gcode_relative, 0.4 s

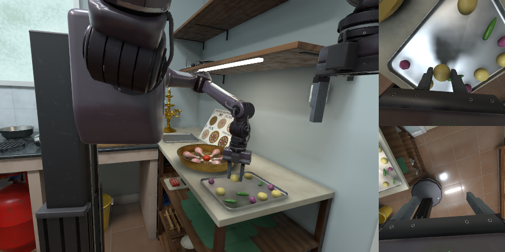R 420 -292 374, 0 0 -100, 0 -100 0, 110. L 450 154 59, 0 0 -100, 82 -57 0, 39. Base. Camera 120 -542 410, 17 97 -19, 99 -16 5

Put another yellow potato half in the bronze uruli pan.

T1 G91 G1 X0.3 Y-0.1 Z-0.1
T2 G91 G1 X0.2 Y15.6 Z23.6 A0.0 B0.0 C0.0 S37.8
